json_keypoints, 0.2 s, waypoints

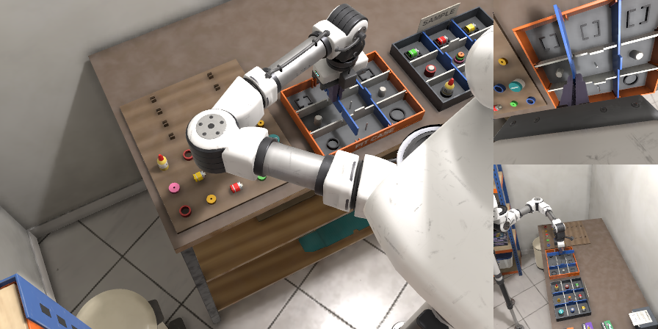R 593 -188 87, 0 1 -100, -27 -96 -1, 3. Base. Camera 122 418 1085, 41 -29 -87, -65 -76 -5
{"arm": {"points": [592.4, -189.0, 207.4, 595.8, -177.2, 87.5, 589.6, -199.4, 87.3]}, "base": [0.0, 0.0, 0.000]}

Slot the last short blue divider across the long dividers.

{"arm": {"points": [588.8, -192.0, 200.4, 591.4, -181.7, 80.5, 586.2, -201.1, 80.4]}, "base": [-0.1, 0.0, 0.000]}
